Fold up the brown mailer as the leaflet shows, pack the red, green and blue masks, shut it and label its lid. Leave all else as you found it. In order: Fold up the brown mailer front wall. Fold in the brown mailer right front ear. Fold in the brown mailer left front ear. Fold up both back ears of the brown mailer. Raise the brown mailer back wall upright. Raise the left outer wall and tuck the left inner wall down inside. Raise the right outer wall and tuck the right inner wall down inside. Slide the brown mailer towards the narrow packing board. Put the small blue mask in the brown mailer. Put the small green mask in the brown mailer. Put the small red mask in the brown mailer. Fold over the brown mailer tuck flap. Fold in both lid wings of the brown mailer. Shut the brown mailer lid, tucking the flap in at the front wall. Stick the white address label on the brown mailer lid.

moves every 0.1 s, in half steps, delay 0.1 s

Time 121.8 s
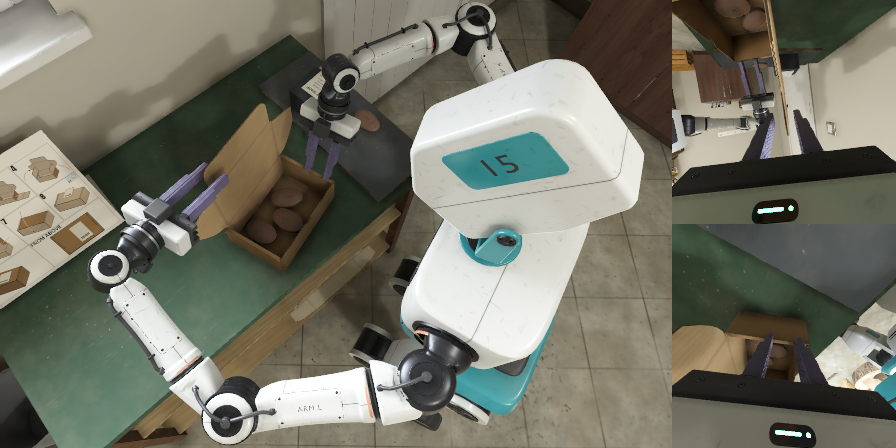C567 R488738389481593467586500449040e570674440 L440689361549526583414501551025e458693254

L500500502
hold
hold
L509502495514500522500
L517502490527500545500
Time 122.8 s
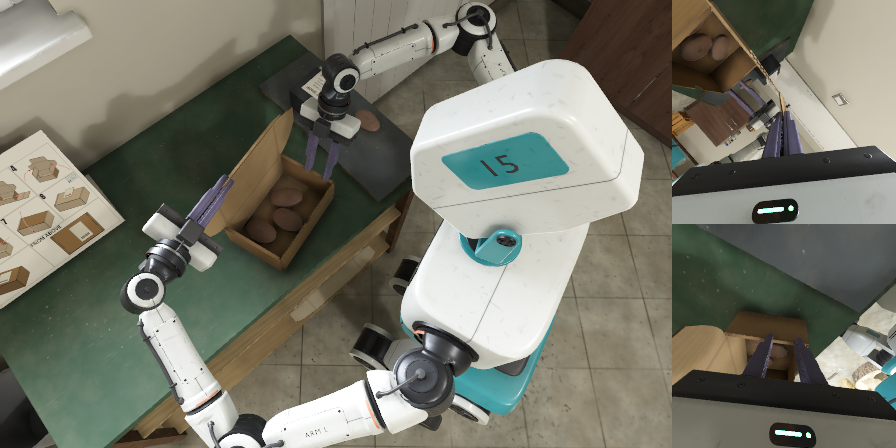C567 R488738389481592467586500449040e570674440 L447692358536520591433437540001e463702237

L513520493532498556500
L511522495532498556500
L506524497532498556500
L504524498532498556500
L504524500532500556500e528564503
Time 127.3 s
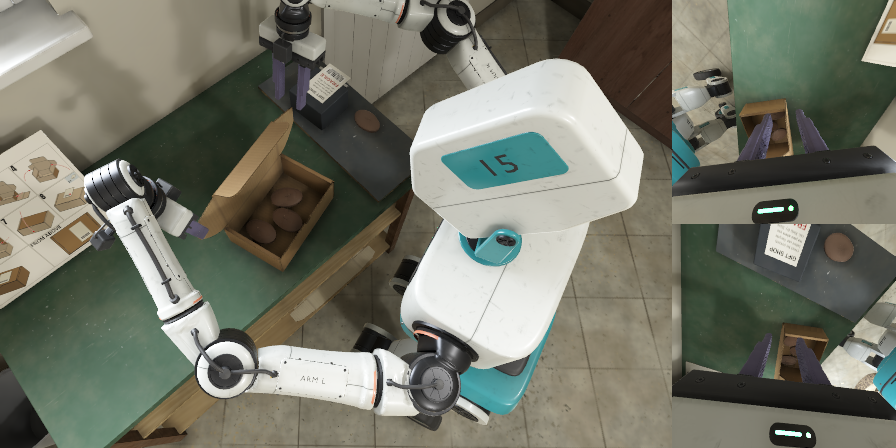C567 R473704415490598482586500449045e552658425 L427704338510598518414500551044e459669270

R500504498500500500485 L500502502500500500485
R496520496 L499520506
R494536495 L501538510
R494544495500502500500 L501544512500502500500
R496542496500502500470 L503540512
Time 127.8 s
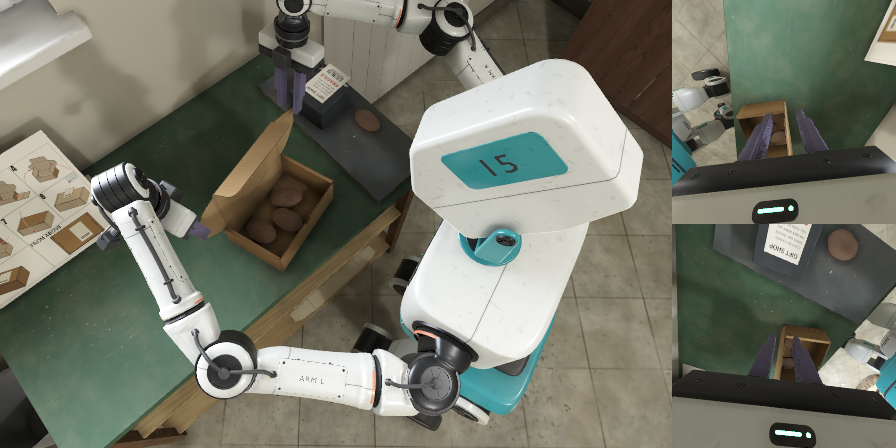C567 R472710414490598482586500449030e552661427 L428710340510598518414500551029e458673270

R498526498 L501524508500500500470
hold
L500500500
R502504498498504500500 L502500498500498500500
R509504491498522500500 L511500495500480498500
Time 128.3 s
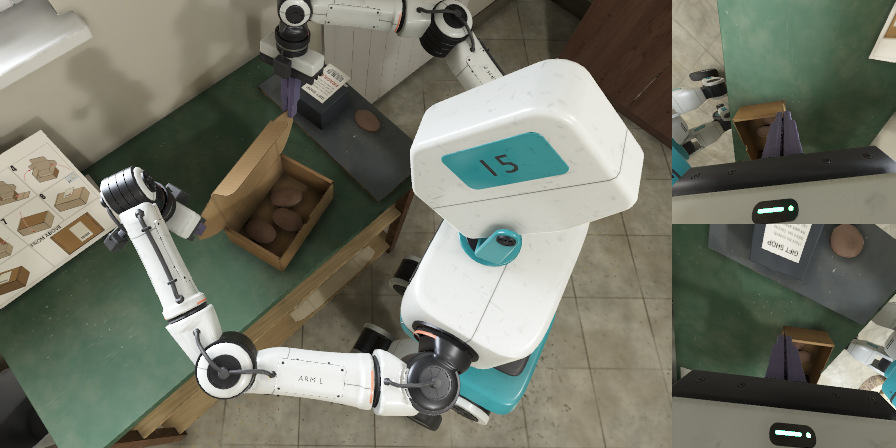C567 R472713414489598483585500447002e553662428 L428713341510598518414500551001e458675270

R516504484500540500500e532490517 L519500492500458498500
R518504480500548500500e537484516 L525500493500450500500
R518504478498552500500e531484511 L529500495500450498500e500498464
R517504476498552498500 L528500497500450498500
R513504475498552498500 L528500499500450498500
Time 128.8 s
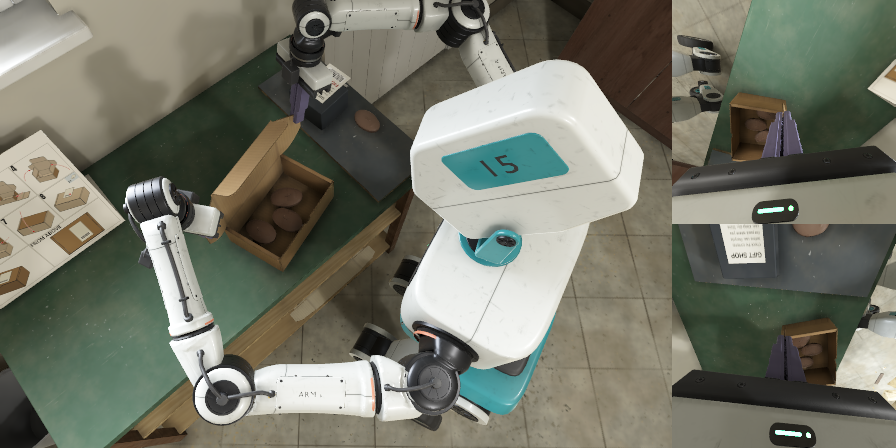C567 R477713409482598489555500416002e561659432 L434713339501598521400499509001e458675260

R511504475498552500500 L528500503500450498500
R509504473500552500500 L528500505500450498500
R509504471500552502500e507476493 L529502507502450500500
R507506471502550504500e507474491 L531504509504450502500
R507508471501550506500e505476490 L531504509506450505500
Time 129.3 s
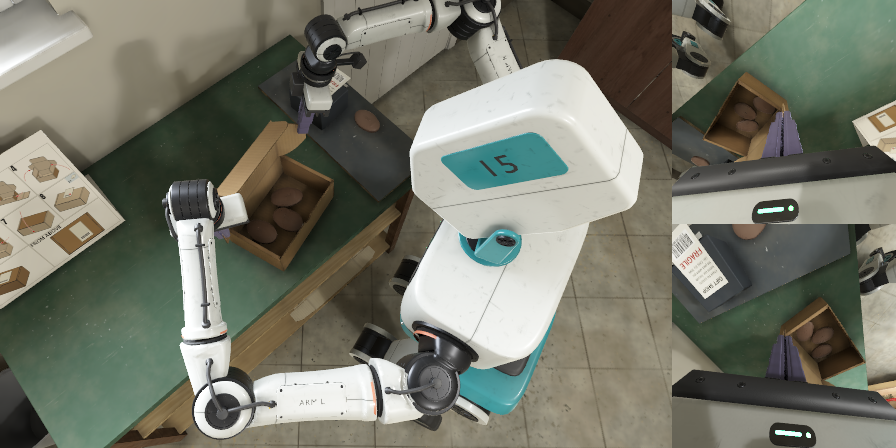C567 R480713402477597499510502400002e565653431 L442714340490597521408498462001e458675256

R505508468501550508500 L531506511508450505500
R505510468501550510500 L531506513508452505500
R503510468501550510500 L529506513510452505500
R499510470501550510500 L529508515510452505500
R497512472501546512500e483472470 L522510516512454505500e500490518
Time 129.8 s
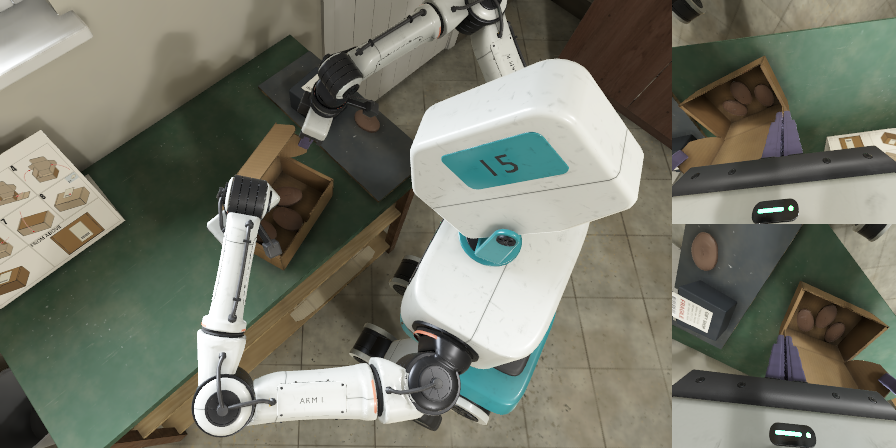C567 R480715393470594514463502407002e563647426 L450716343473594520435497424001e458673259

R492516479504536521500 L514514516517464512500
R489524489509526527500 L505522515520474520500
R482534500519514534500 L491532511523486531500
R477542510524506541500 L479540510526496539500
R474544513526502541500 L473546511526500541500
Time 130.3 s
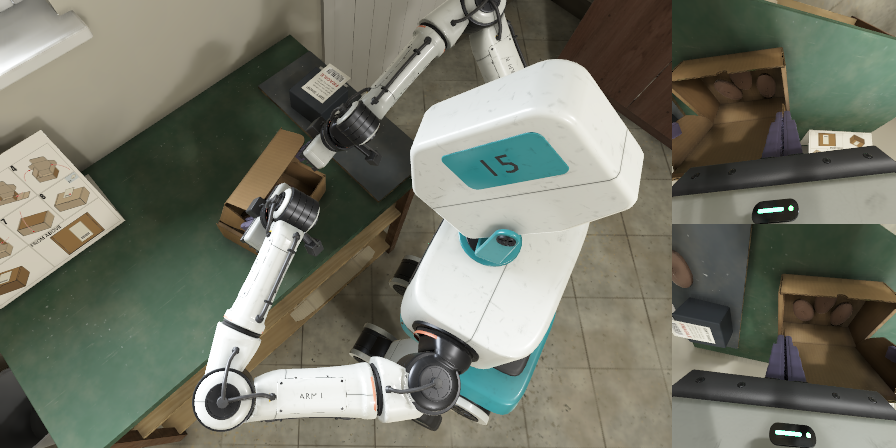C567 R477723391448579532445497417002e560643421 L450722347447579530452501412001e458677257

R472544515526502539500 L470546513526500539500
R468546517526502539500 L468546515524500539500
R468542515522502537524 L468544515523500535500
R479524510514502524500e456530481 L481526510514500520500e500530500
L494510503506500505500e500504498
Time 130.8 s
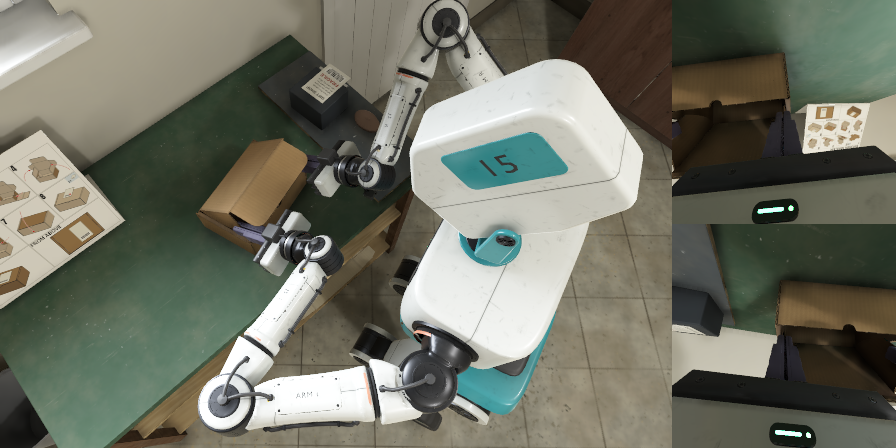C567 R470734394426550545446496416002e546653417 L443733350425549543452503413001e457690256

hold
hold
hold
hold
R500500500
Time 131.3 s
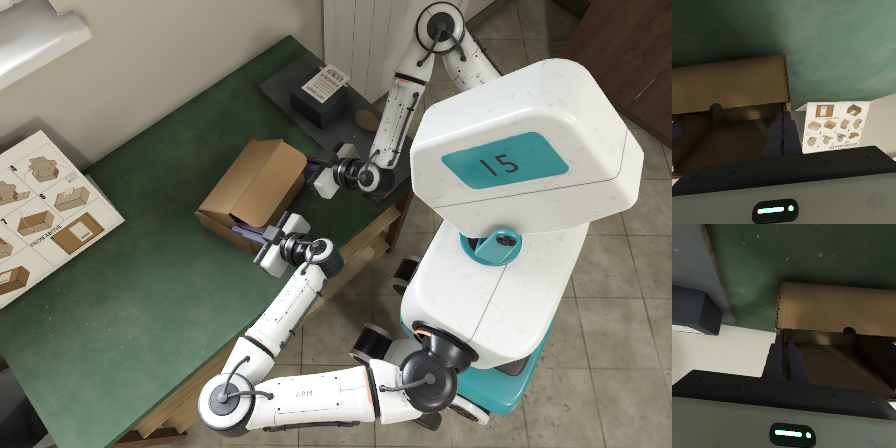C567 R470733395426550546445496416026e546652416 L443733350425549544452504413001e457690256

hold
hold
R504498498
R521486488502498498500
R540474482502494496524
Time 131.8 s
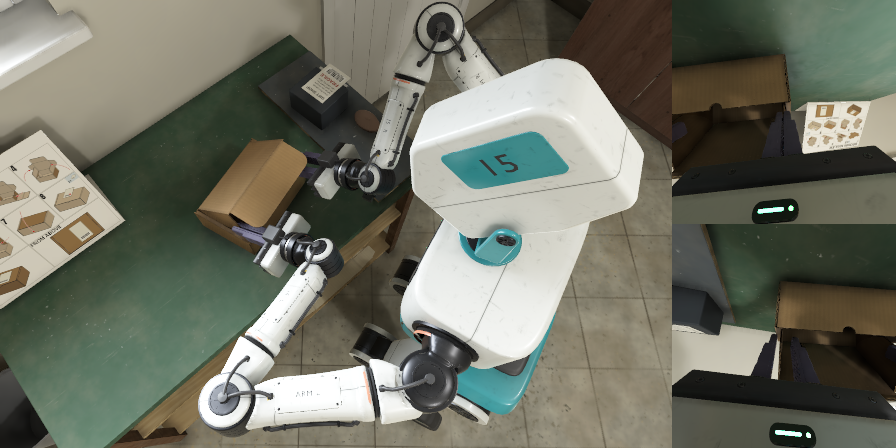C567 R472732394427550546446497416026e546651416 L443733350425549544452504413001e457690256

R553468492501488488500
R561470512503484476500e587448533
R569470533500476464500e638444549
R570468546499468456500e668456550
R549464533503462454500e640468527
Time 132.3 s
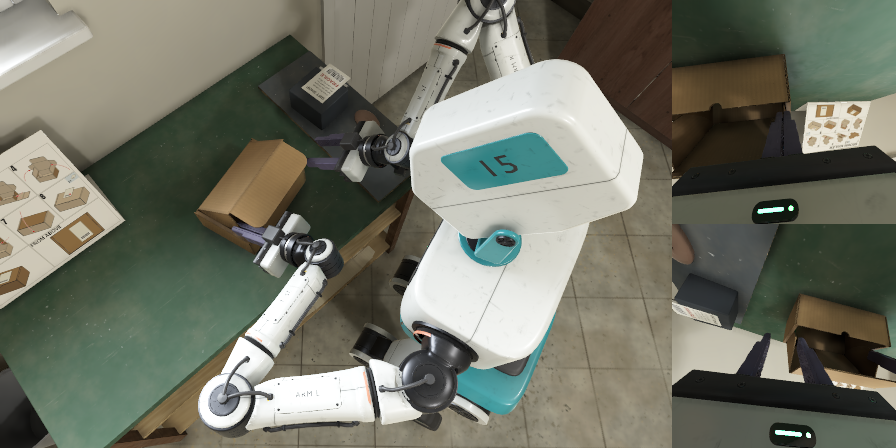C567 R489723399434568532464509407050e575639426 L443733350425550544451504413001e457690256

R518460516509458457500e582480505
R495456506512456459500e530496503
R484454500516454461500e492502501
R480456496518452462500
R477456494518452462500
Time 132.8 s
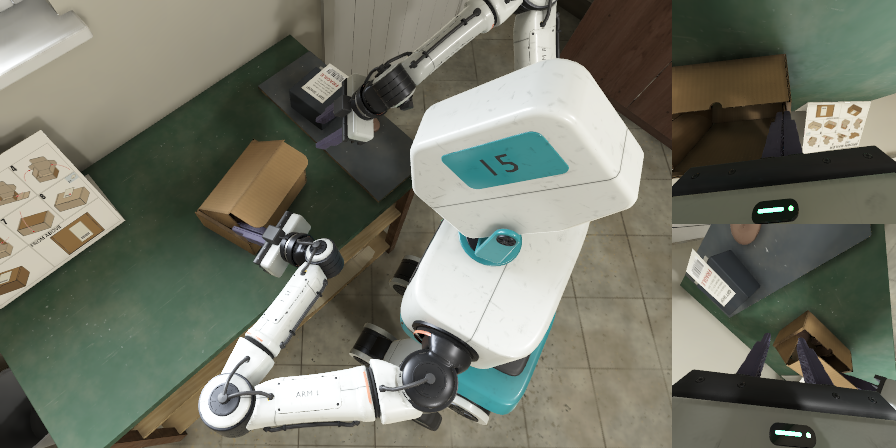C567 R489711400453587518512526404050e583637426 L443733350425550544451504413001e457690256

R475460489516454461500
R473466485516454463500
R461472472510454467500
R446476456503456470500e409504450
R436490441499460474500e400512441
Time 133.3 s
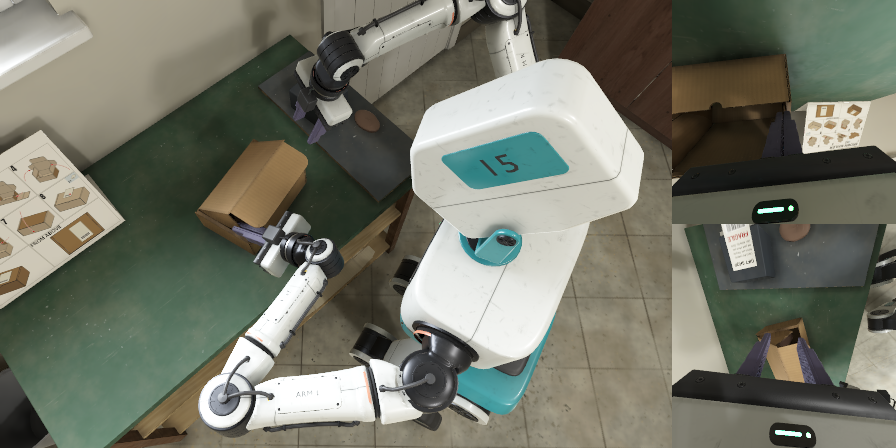C567 R479702394478597512559523422050e562636417 L443733350425550544451504413001e457690256

R431500430494464477500e396524433
R429506426492468479500e397536425
R433510429494468481500e399544413
R444528440494472483500e418550421
R454546455495480489500
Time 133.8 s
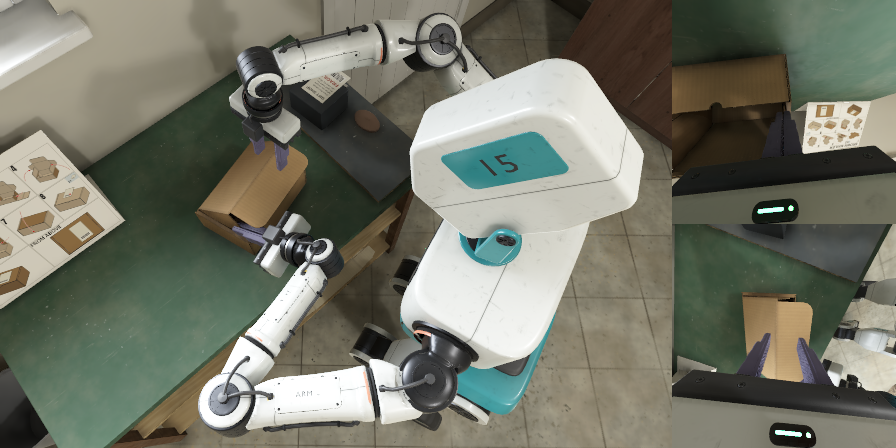C567 R462705374497600501583503444050e535647395 L443733350425550544451504413001e457689256

R472536477498490496500
R489512493
hold
hold
R500500502500500500500
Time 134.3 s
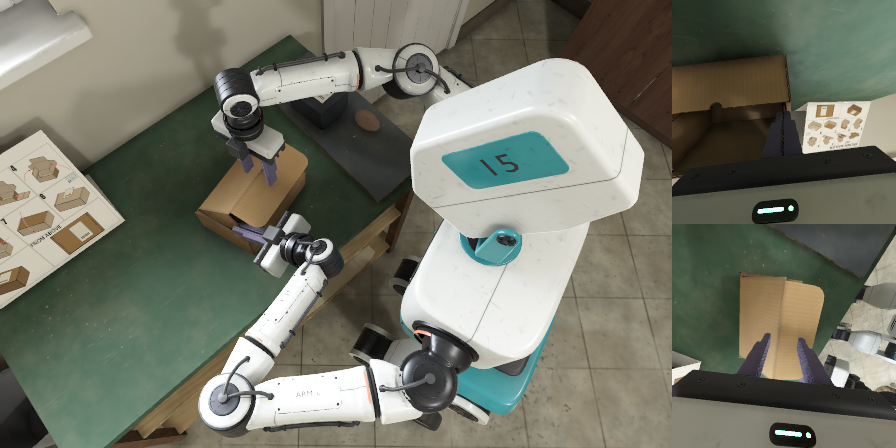C567 R458709371499600501586501448050e530651391 L443733350425550544451504413001e457689256

hold
R500506502
R500516502
R500526504
R497530506
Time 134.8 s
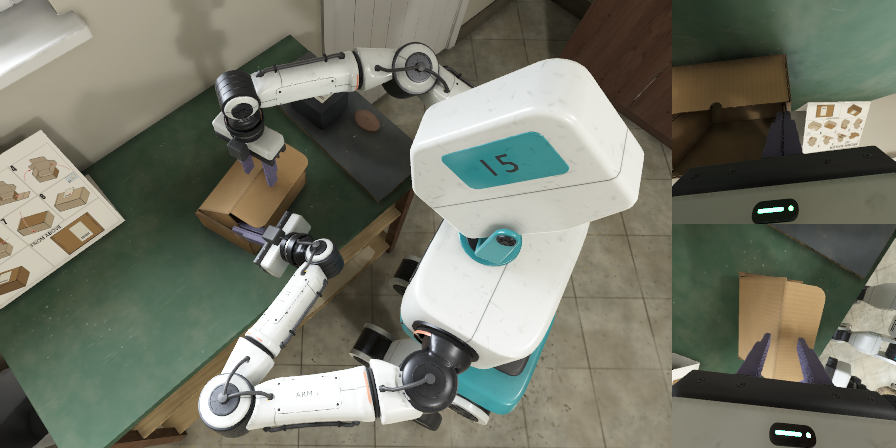C567 R458712372499600501586501448050e530652392 L443733350425550544451504413001e457689256

R498524504 L498502500500500498524
R500512502
hold
hold
hold
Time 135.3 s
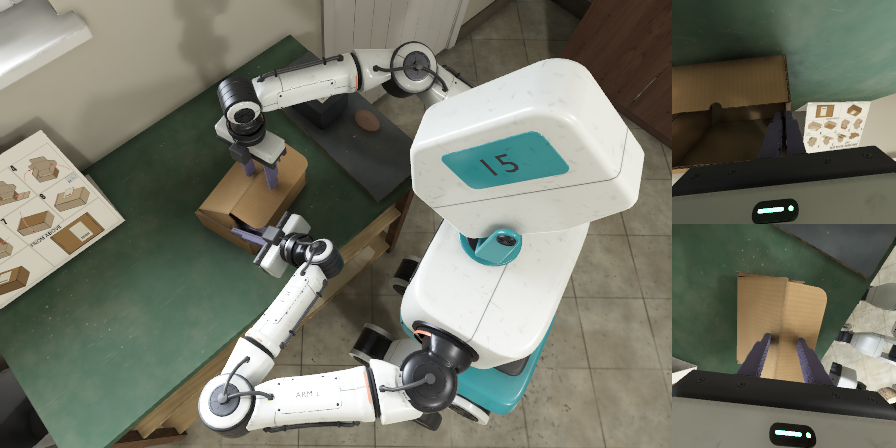C567 R458715372500600500586501448050e530653393 L443734350425550544451504413026e457690255

L502496502500500500500
L510492497
L528480487498502502500
L525474470496504502474
L501482456
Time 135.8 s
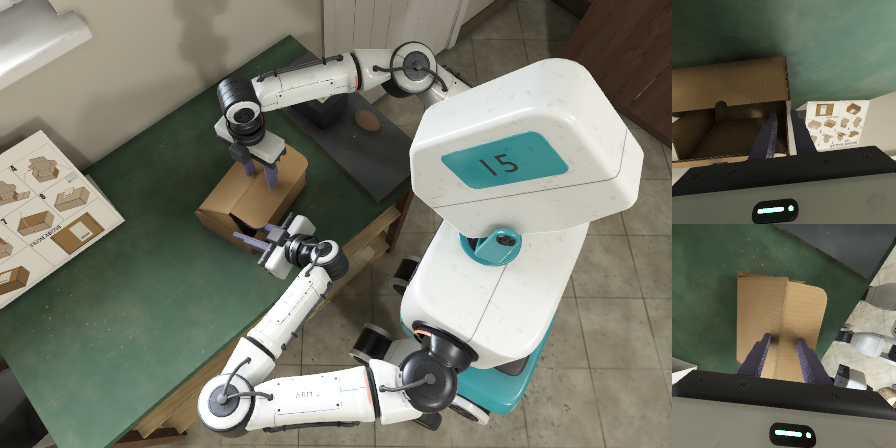C567 R458715372500600500586501448050e530653393 L447730347426550544450502414025e457688254

L478494461503502490500
L469504489510504477500
L470506515515506467500
L471508525516506463500
L473508527516506463500e509492473
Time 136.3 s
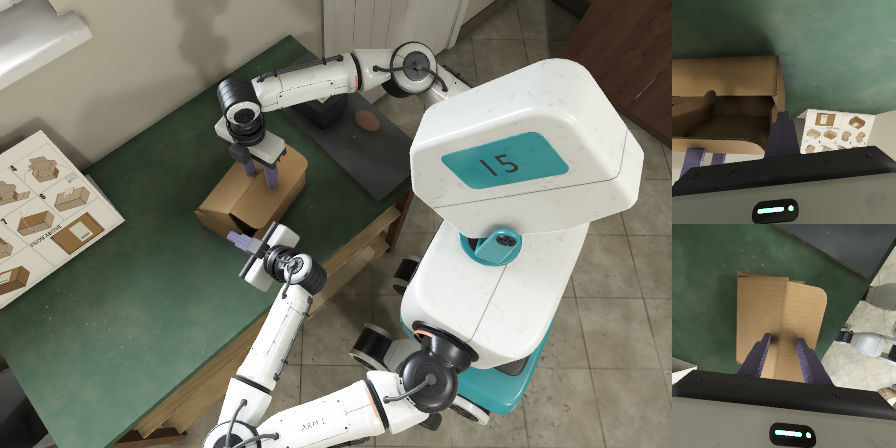C567 R458715372500600500586501448050e530654393 L440730345440560552449521417000e461687237

L475510526516506465500e506494479
L482516518513504475500e505502486
L489524511507502489500
L496530504
L498530500
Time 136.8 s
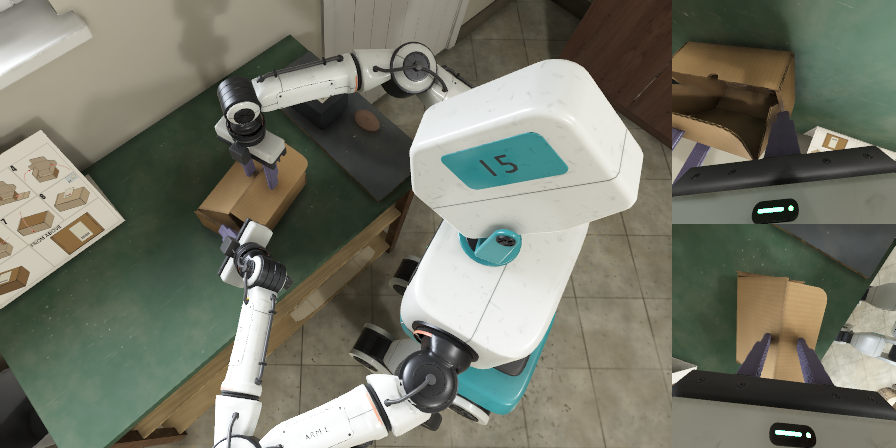C567 R458715372500600500586501448050e530654393 L435735349453565559452538421000e463688234

R500504500503500506500 L500524500
R500514500510500517500 L502522500
R502522500515500526500e535462530
R502524500517500528500e536458522
R498524502517500528500
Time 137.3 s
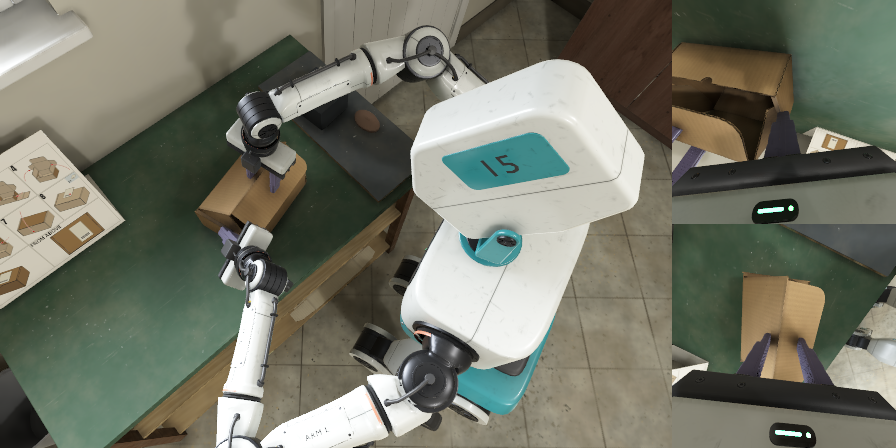C567 R459719372482598511584521449050e537646399 L435736349452564560452538421000e463689234

R491526505515500526500
R487526509510500517500
R485522510
R483518512498500496500
R481518512495500491500
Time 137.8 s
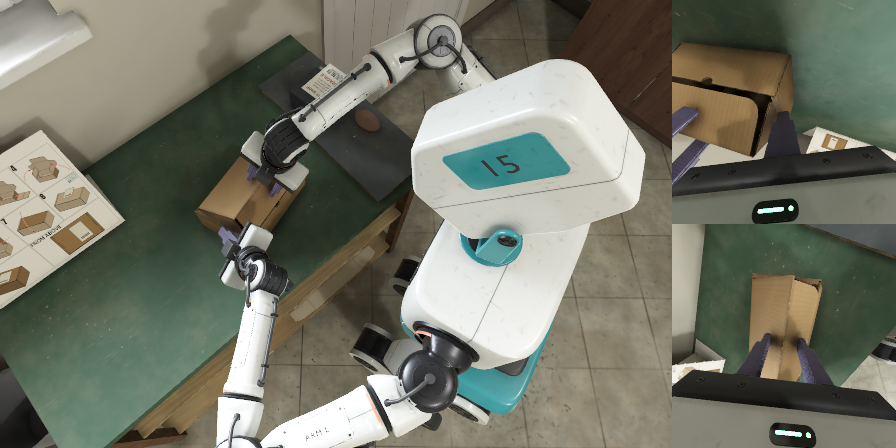C567 R456724374471594517580534451050e538645400 L435736349452563560452538421000e463689234

R485518508498500496500 L504518500
R496518502507500509500
R504518496512500519500e517472492
R509518495512500521500
R511518495510500517500
